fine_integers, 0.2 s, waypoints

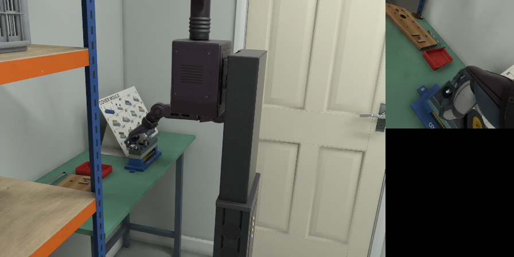R 394 -286 90, -1 4 -100, 97 26 0, 21, tips 13 16 91, 14 62 92, 5 36 62, -8 33 54, -18 33 49. Base. Camera -247 1107 663, 25 -92 -30, -96 -28 4
39382,-28645,9034,-18907,-24679,-318,2106,1322,1573,9088,1361,6231,9174,520,3647,6165,-807,3336,5375,-1815,3255,4862,0,0,0

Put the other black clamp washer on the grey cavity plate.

39377,-28644,9071,-18907,-24680,-317,2106,1323,1629,9091,1364,6239,9170,520,3646,6254,-807,3337,5450,-1809,3255,4953,-2,-5,2
